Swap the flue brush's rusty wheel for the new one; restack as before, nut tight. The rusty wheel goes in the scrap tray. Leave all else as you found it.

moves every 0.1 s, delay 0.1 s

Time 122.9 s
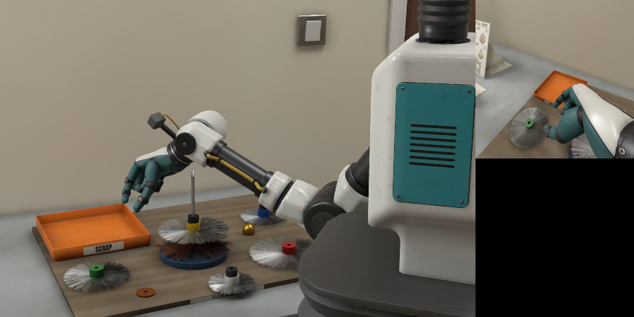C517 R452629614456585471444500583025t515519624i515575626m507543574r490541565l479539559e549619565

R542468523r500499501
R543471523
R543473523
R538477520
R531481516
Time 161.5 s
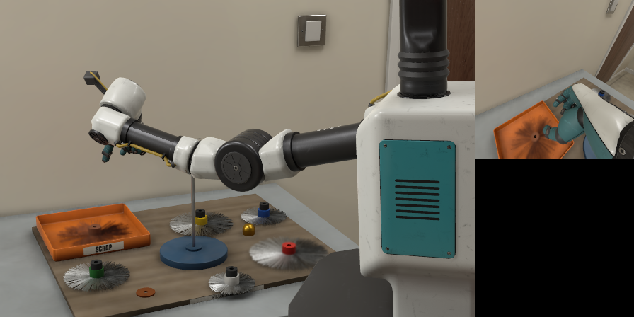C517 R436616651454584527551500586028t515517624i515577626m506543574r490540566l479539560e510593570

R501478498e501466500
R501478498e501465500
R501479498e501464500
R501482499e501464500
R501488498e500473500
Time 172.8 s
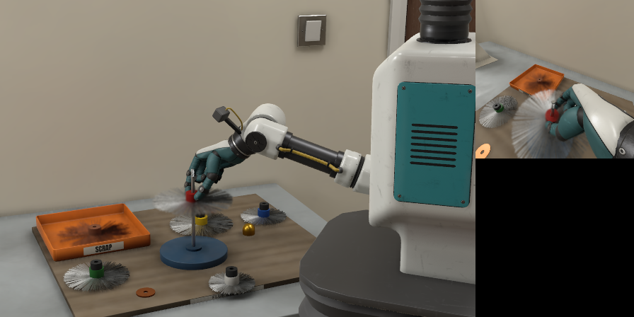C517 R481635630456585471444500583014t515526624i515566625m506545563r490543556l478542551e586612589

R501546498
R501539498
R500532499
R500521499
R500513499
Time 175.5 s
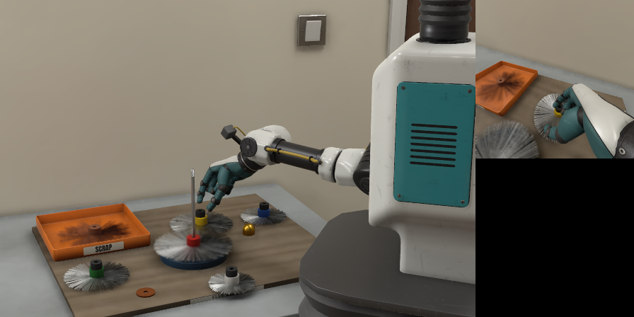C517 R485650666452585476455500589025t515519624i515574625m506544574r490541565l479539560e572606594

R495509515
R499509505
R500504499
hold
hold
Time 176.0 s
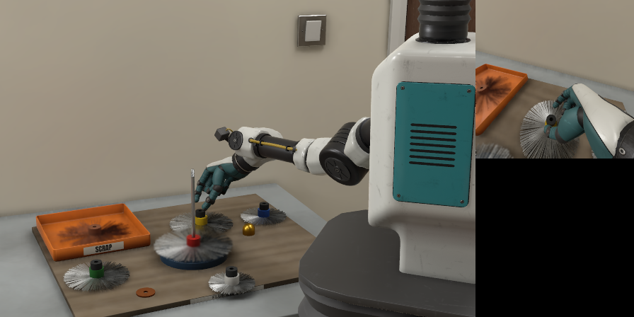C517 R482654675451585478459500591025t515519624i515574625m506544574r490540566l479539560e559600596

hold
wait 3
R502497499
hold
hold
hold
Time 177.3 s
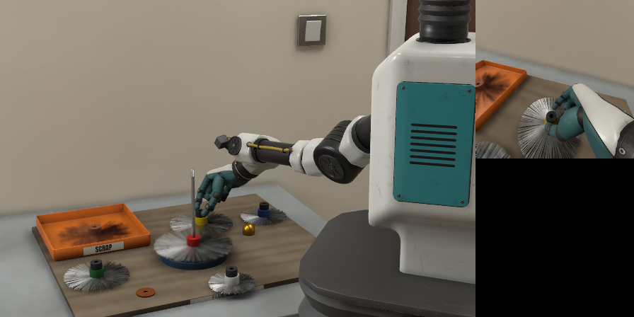C517 R482659675451585478459500591017t515524624i515569626m506544574r490540566l479539560e556599596

R501500498t500504500i500494500
Rt500504500i500494500
Rt500505500i500494500
Rt500501499i500497499
Rt500506498i501494498m500500499r500500499l500500499
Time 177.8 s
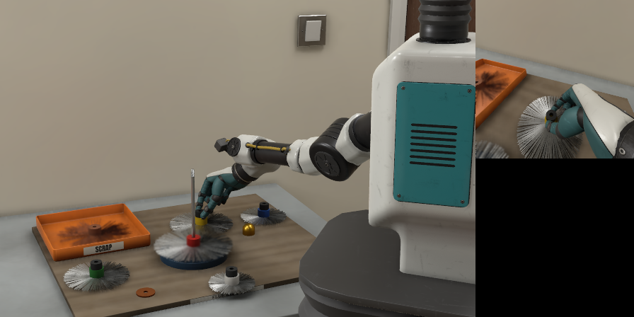C517 R482661676451585479459500591010t515528625i515562626m506544574r490540566l479539560e554597596

Rt501509498i502491497m500500497r500500497l500500497
hold
Rt500510498m500500497r500500497l501500497
Rm500500497r500500497
Rm500500497r500500497l501501498
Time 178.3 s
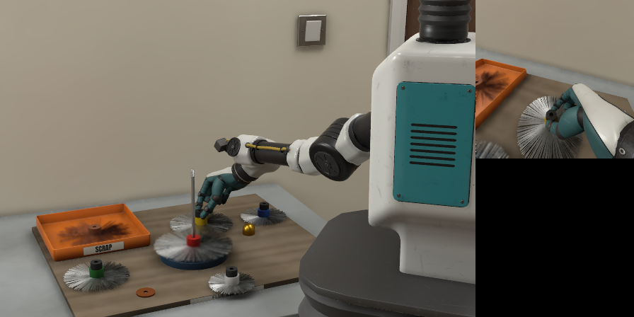C517 R482661675451585478459500591009t515528624i516561626m506544570r490540562l479539556e554597596

R501497497t501509498m500500497r500500497l500500498
hold
R502497497m500500497r500501497l500500498
hold
Rm500500497l500501498
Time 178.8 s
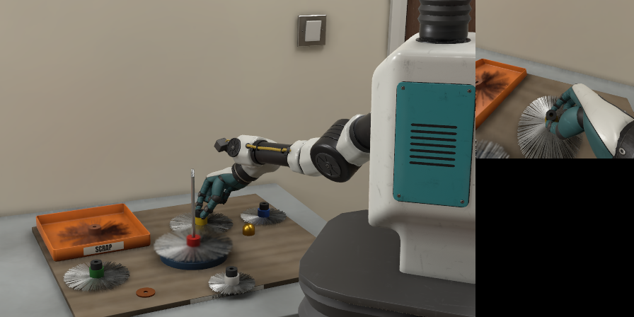C517 R482661675451585478459500591009t515529624i516561626m507544566r491540558l479540553e555598595

hold
R501490497m500501498r499501499l500501499
R501479496
R501467492
R500459485500499500500r500501499l500501499
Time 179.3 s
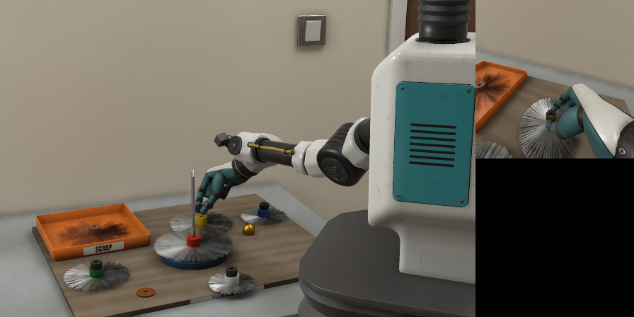C517 R482656675451585479459500591010t515529624i516561626m507545563r490542557l478541552e558600595

R500455478500498500500
R500452472500497500500
R499451467500496500500
R499452463499495500500
R498455459499495500500
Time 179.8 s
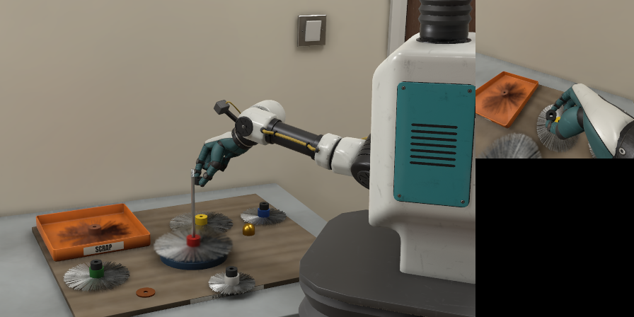C517 R482634663453585477456500590010t515529624i516561626m507545563r490542556l478542551e574604596

R498458454499494500500
R498462452500494500500
R498466451500494500500
R498471453499494501500
R499479461499495501500
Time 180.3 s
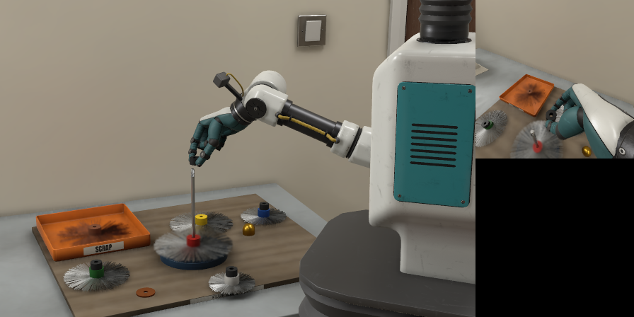C517 R482615640455585473448500586010t515529624i516561626m507545563r490542556l478542551e585602598

R499488472499496500500
R499499483
R499507491
hold
R500502499
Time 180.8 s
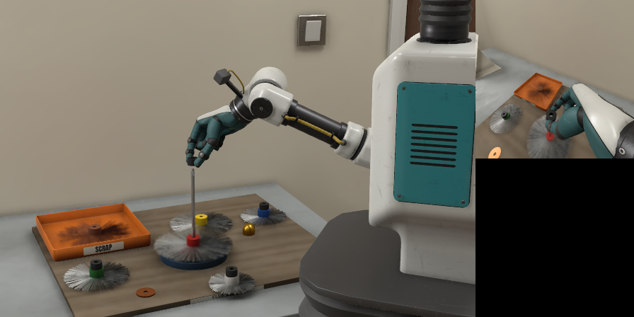C517 R481614630456585470445500583010t515529624i516561626m507545563r490542556l478542551e587603597

hold
hold
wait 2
R499498499
R498498500t502509498i500492498r500501500
hold
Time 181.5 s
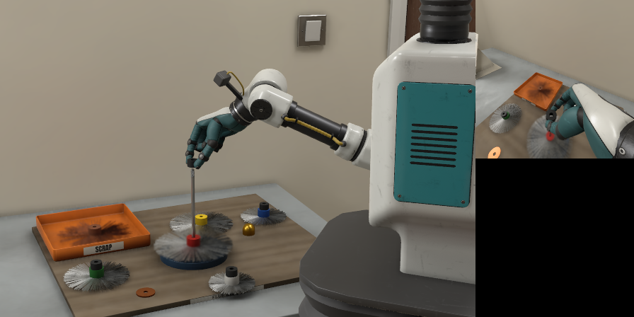C517 R481614630456585470445500583010t515529624i516561626m507545563r490542556l478542551e587604597

R499499499
hold
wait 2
R501500499
R502501500
R502502500
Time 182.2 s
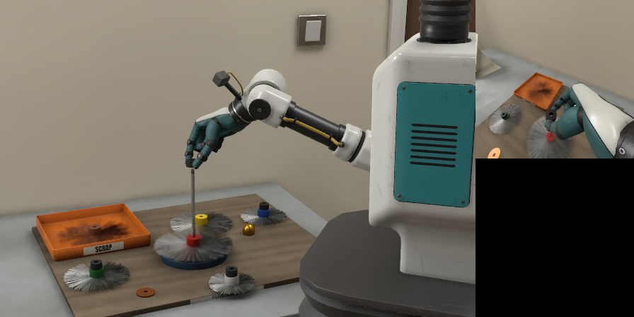C517 R481614630456585470445500583010t517529624i515562626m507545563r490543556l478542551e587604596

R501502499
R501503499
R500503499t499508498i501491497
hold
hold
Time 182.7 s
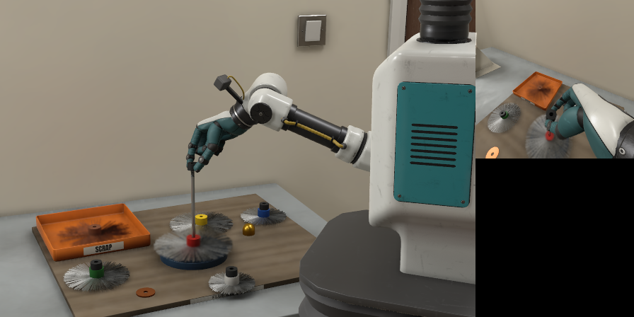C517 R481616630456585470445500583009t517529624i515562626m507545563r490543556l478542551e588604596

hold
R500510499
R500524499
R500539498
R501548498
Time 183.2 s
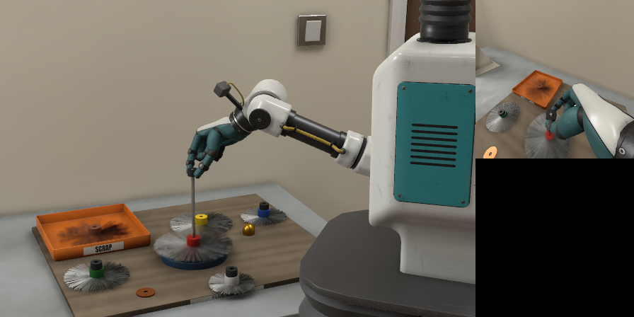C517 R481621630456585470444500583010t516529624i515561625m507545563r490543556l478542551e587607594

R501552498
R500551499501500500500
R500546499
R501538499
R501527499
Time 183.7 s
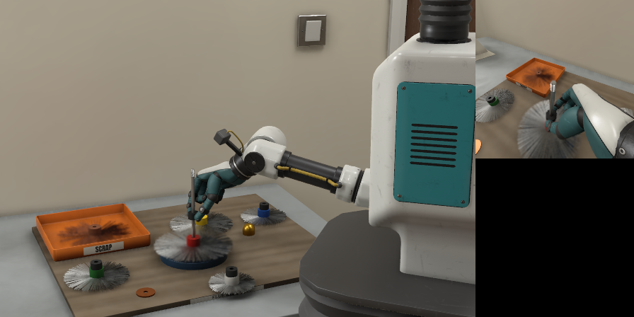C517 R481646630456585470444500583010t516529624i515561625m507545563r490543556l478542551e586616583

R500517499
R500507499
hold
hold
Rt500507498i501493498
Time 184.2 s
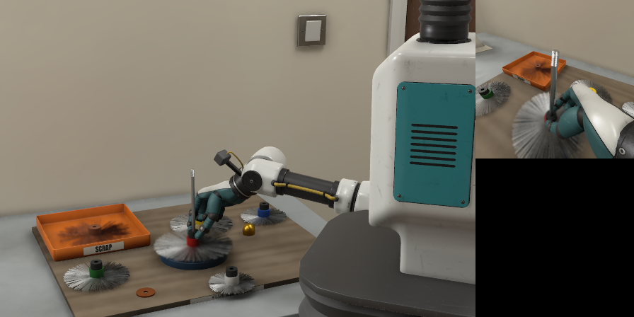C517 R481655630456585471444500583010t516529624i515561625m507545563r490543556l478542551e584619580

R500497499t500502499i500498499
Rt500499500i500501500
R501495499t500497500i500503500
R502488500t500495500i500505500
R505482502t500487500i500514500m500499505r500498504l500498504
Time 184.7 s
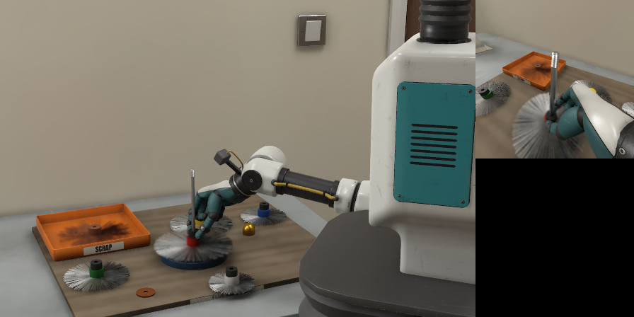C517 R481654630456585471444500583012t515527624i515563626m507545563r490543556l478542551e585619580

R515481509t500491500i500512500m500499504r500499503l500499503
R525485518t500495500i500507500m500500506r500498506l501498506
R524490529500501500500m500500506r500500504l501500503
R516496537500503500500m500500506r500500504l500500503
R503502544500505500500r500500502l500500502
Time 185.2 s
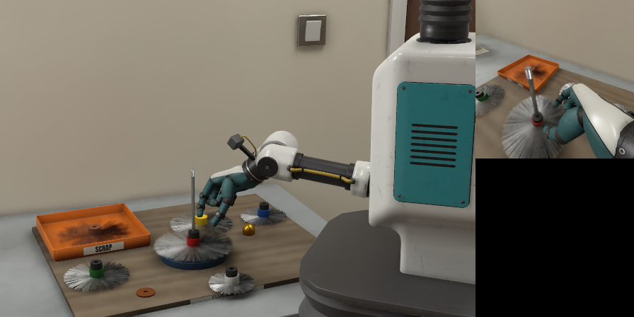C517 R489648638456585471445500583029t515517624i515576626m507544570r490541562l479540556e594611589

R492507551500507500500m500500502r500500502
R486509553500508500500r500500502
R485510552501508500500l500500501
R487510546501507500500r500499501
R489510537501506500500
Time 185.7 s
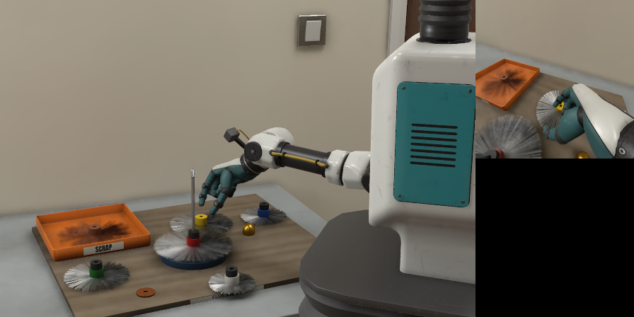C517 R486652663453585475454500589029t515517624i515576626m507544574r490541565l478540559e576607594

R493511522l501499501
R497511510
R499508502
R500502499
hold
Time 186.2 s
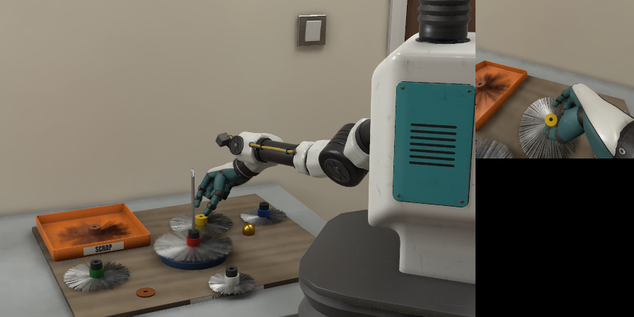C517 R483658675452585478459500591028t515517624i515576626m507544574r490540566l479539560e559600595

R501498498500501500500
hold
hold
R500504498t500505500i500495500
R500511497
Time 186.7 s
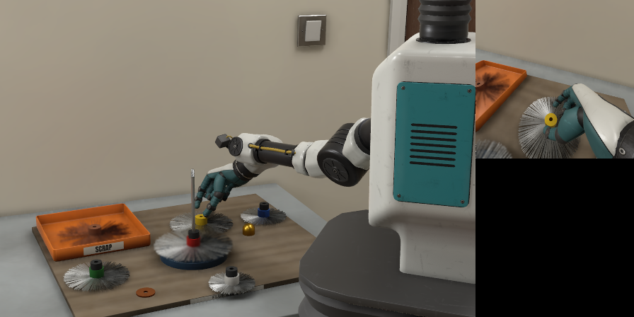C517 R483658675451585479460500591028t515517624i515576626m507544574r490540566l479539560e558600595

R500513497t500505500i500495500
R501509498t500504500i500494500
R502503498t500504500
Rt500504500i500494500
R502498497t499504500i500494500
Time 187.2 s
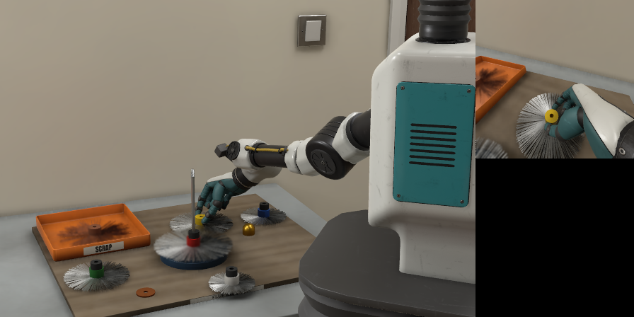C517 R483664675451585478460500591018t516523625i515568626m507544574r490540566l479539560e553596596

Rt499505500i500494500
Rt499503499i500496499
Rt500508498i501493497m500500498r500500498l500501498
Rt500511497i501490496m500500497r500500497l501500497
Rm500500497l501500497
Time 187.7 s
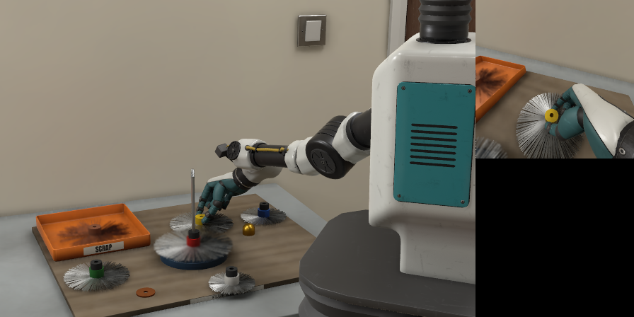C517 R483664675451585479460500591014t516525625i515564626m507544573r490540565l479539559e552596596

Ri502490498m500500497r500500497l501500497
R501491497m500500497r500500497
R501480497
R501464497t500507499i500492498m500500497r500500497l500500498
R501450494t501504499i500495498m500500497
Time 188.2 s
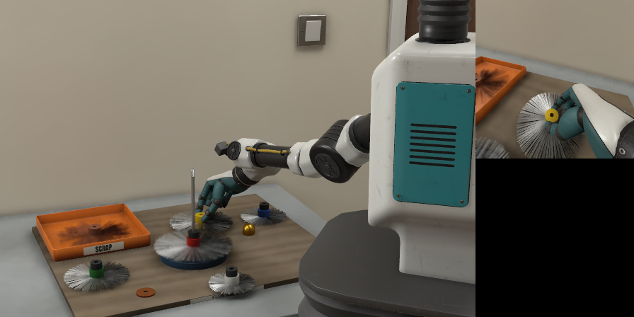C517 R483661675452585478460500591013t515526624i516564626m507544569r491540561l480539555e556599595

R500443490500499500500t501506499i501494498r499501499l500501499
R500442486500498500500t501507498i501493498
R499443480500497500500t501509498i501492498r499502499l500501499
R499446475500497500500t501510498i501491498m500500499
R498449469500496501500t501510498i502490498m500501498r500501498l500501498
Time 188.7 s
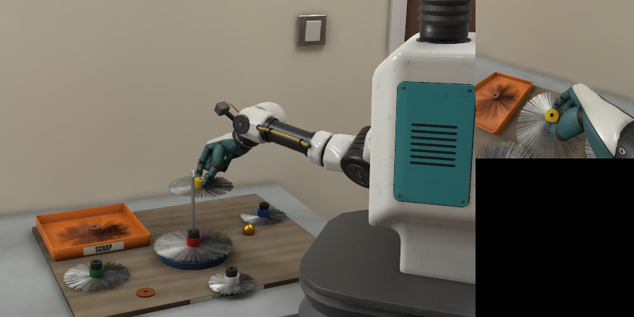C517 R483636670452585478458500591014t515526624i515564625m507544566r490541559l479540553e571602598

R498453464500495501500t501511498r500501498
R498456459499495500500m500501498
R498459456499495500500i501489497r500501499
R497466454499494500500
R497475452500494500500
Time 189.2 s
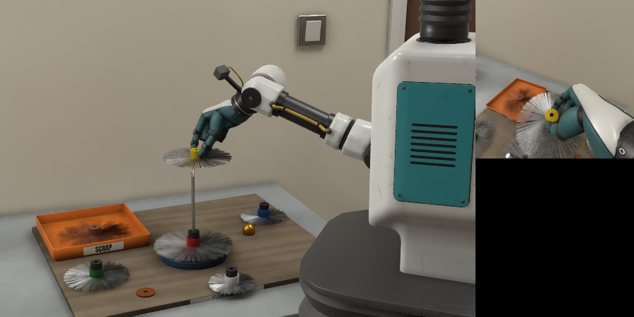C517 R482613652454585475452500588014t516526624i516564626m507545563r490543556l478541551e582599601

R497486454500494500500
R498497460500495501500
R498506471499496501500
R499512484
R499511493
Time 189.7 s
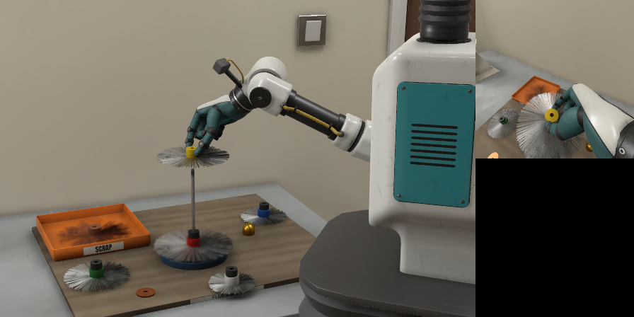C517 R481609632456585471445500584014t516526624i515564626m507545563r490543556l478541551e586601599

hold
hold
hold
R500499499
R500501499
R500502498
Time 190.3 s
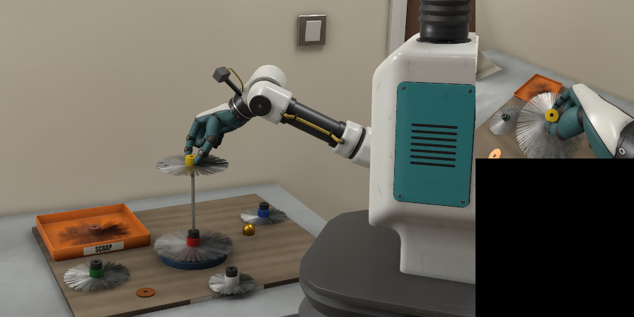C517 R481612630456585471445500583014t516526624i515564626m507545563r490543556l478541551e586603597

R501502498
R501502498
R500502499
R500501499
hold
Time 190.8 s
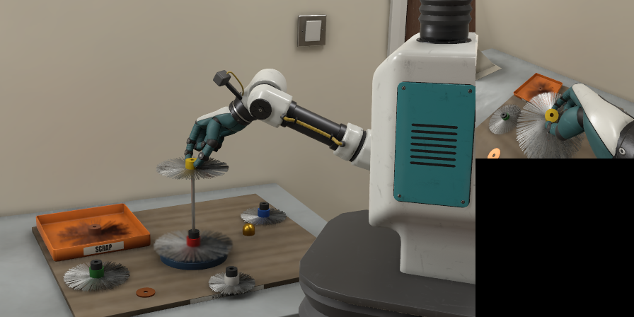C517 R481614630456585471445500583014t516526624i515564626m507545563r490543556l478541551e587604597

hold
hold
R500510499
R500522499
R500536498
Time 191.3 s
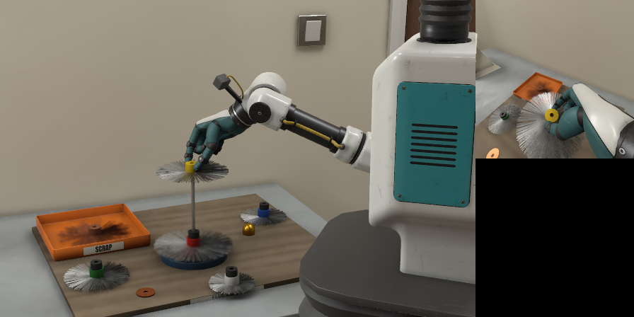C517 R481617630456585471445500583014t516526624i515564626m507545563r490543556l478541551e587605596

R500542499
R501547499
R501546499
R501541498
R500533499
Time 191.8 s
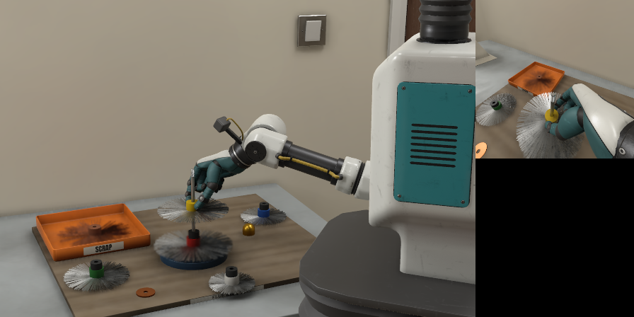C517 R481640630456585470444500583014t516526624i515564626m507545563r490543556l478541551e587614587

R500523499
R500514499
R501506499
hold
hold
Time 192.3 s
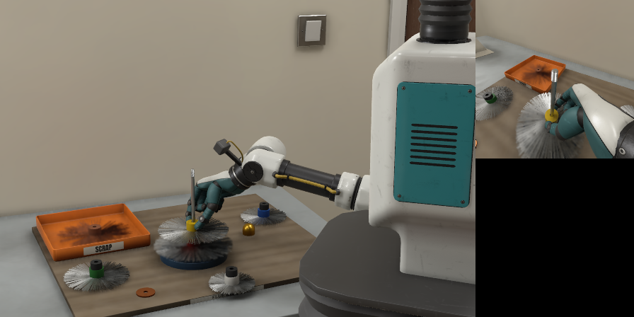C517 R481649630456585471444500583014t516526624i515564626m507545563r490543556l478541551e585617582

R500498499t501508498i501492498
R500497499t500503499i500497499
Rt500499500i500501500
R500494499t500497500i500503500
R500485499t500495500i500505500
R500473499t500492500i500510500m500499505r500499502l500499502
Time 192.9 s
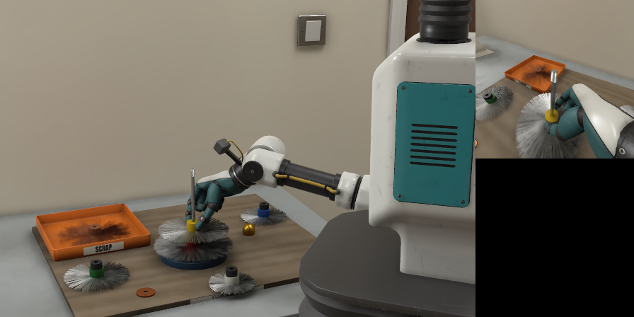C517 R481649630456585471445500583017t516524624i515566626m507545563r490543556l478541551e585617582

R500458499t500496500i500507500m500498507r500498507l500498505
R500447499500499499500m499498507r500498506l500499504
R500441498m499500506r500499503
R500443498r500500502l501500502
R500450498500500500500m500500502r500500502
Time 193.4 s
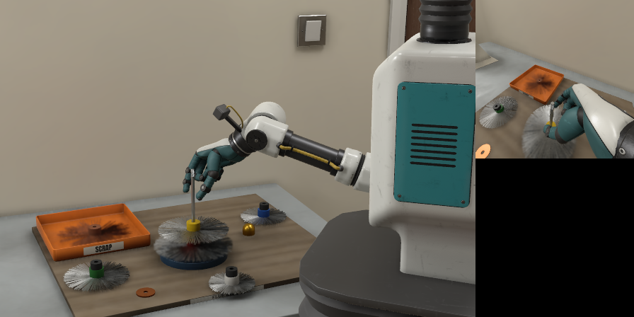C517 R481628630456585470444500583025t516519624i515575626m506543571r490540562l478540556e587610591

R498460498i500499500m500500502r500500502l500500502
R493476495t499501500r500500502l500500502
R486492491
R475508485
R466519479l501499501
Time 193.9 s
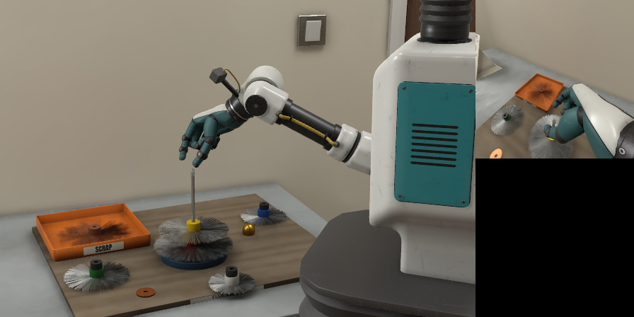C517 R478613629456585470444500583025t515519624i515574626m506543574r490540565l478540559e582606595

R460526475
R457528473
R457527473
R458527474
R458527474
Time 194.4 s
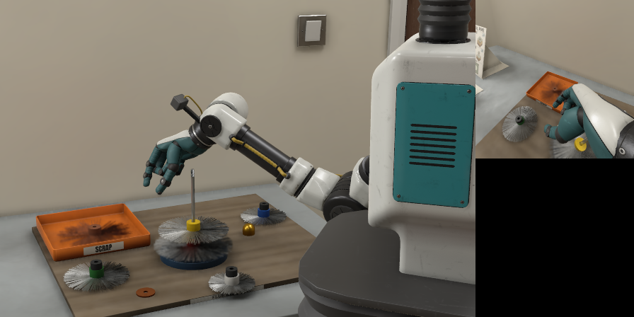C517 R459625617457585470444501583024t515520624i515574626m506544574r490540566l479539560e557618573

R459528474
R460529474
R462532476
R471535481
R481536487
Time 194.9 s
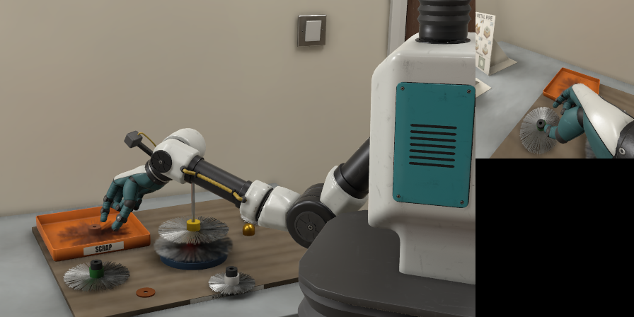C517 R438641605457585470444501583024t515520624i515574626m506544574r490540566l479539560e539617557

R491530494
R498520498
R501510499
hold
hold
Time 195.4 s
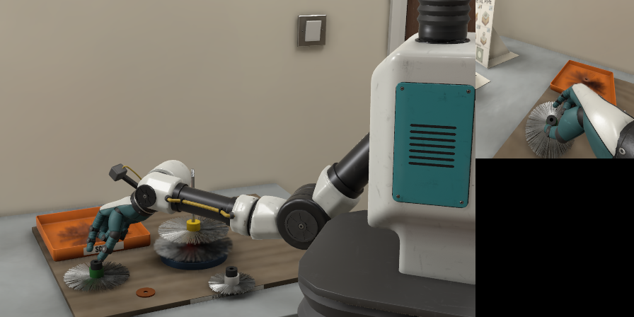C517 R432655602457585470444500583024t515520624i515574626m506544574r490540566l479539560e536616554

hold
R501505499t500505500i500494500
R501512499
R501514499t500505500i500493500
R501510498t500504500i500493500
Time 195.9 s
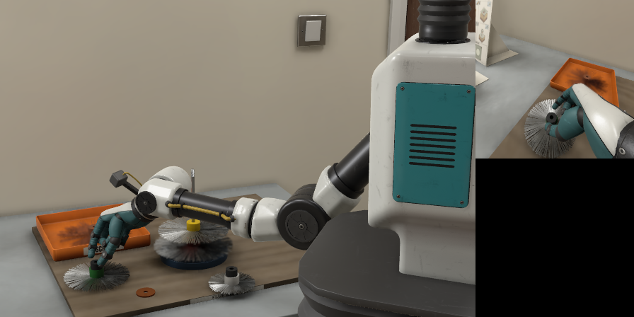C517 R433658602457585470444500583018t515524624i515569626m506544574r490540566l479539560e536616554

R501504498t500504500i500493500
Rt500504500i500493500
Rt500505500i500493500
Rt500502500i500496499
Rt500506498i501493497m500500498r500500499l500501499
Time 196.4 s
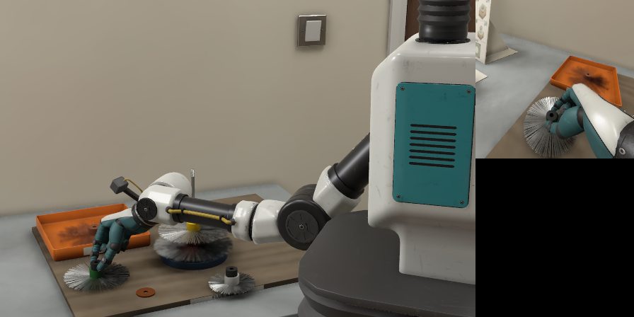C517 R433660602456585470444500583010t515527625i515561627m506544574r490540566l479539560e536616554

Rt501510497i502491496m500500497r500500497l500500497
Rm500500497l501500497
Rt501511498i501491498m500500497r500500497l501500497
Rt501510498m500500497r500500497l501501497
R501492499m500500497
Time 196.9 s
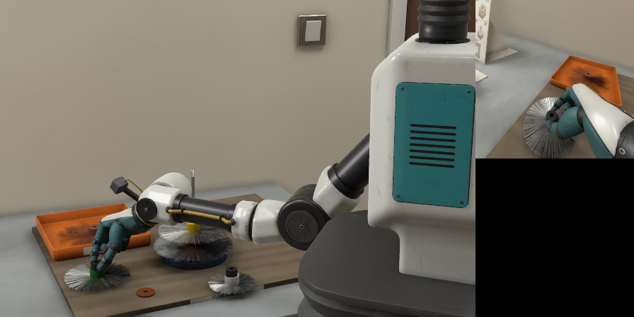C517 R433660602456585470444500583009t515529624i515561626m506544570r490540562l479539556e536616554

R501481499i502489497m500500497r500500497l500500498
R504467502m500500497l500500498
R511456505m500500497r500501497l500500498
R521452511
R531456517i501490497m500500497l500501499
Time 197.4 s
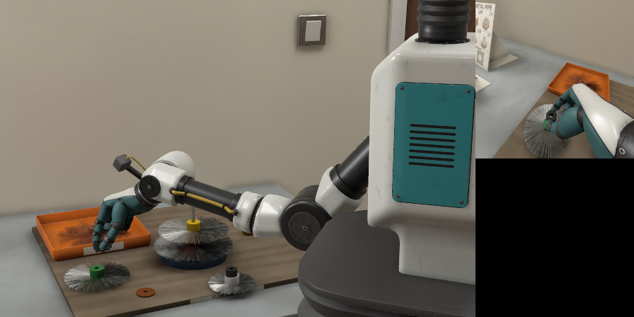C517 R435647603456585470444500583009t515528625i516561626m506544566r490541558l479540552e538617554

R538463521r499501499
R541466522
R541467522
R541468523m500501499r500501499l500501499
R541468523
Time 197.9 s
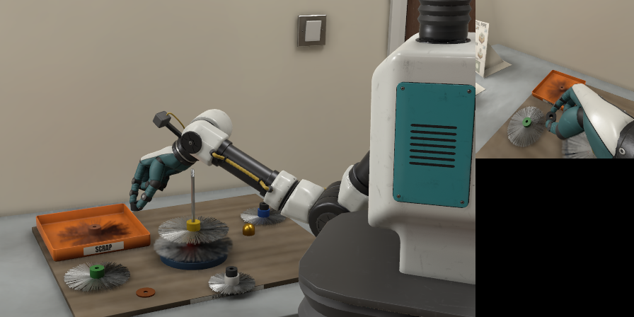C517 R454629615456585471444500583009t515528625i515561626m506544563r490542557l479541552e551619567

R542467524
R541467522
R539470521
R534475518
R526482514
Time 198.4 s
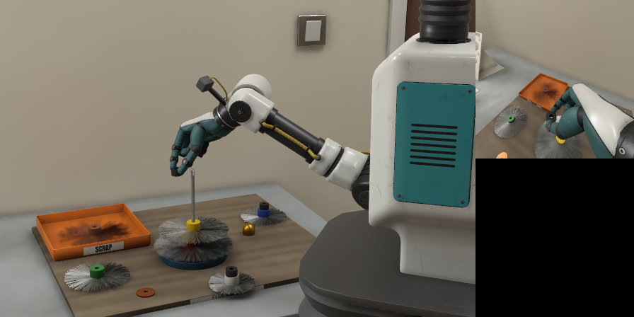C517 R475615626456585471444500583010t515528625i515561626m506545563r490542556l478542551e574612588

R517492508
R509503504
R504507501
R501505499
hold
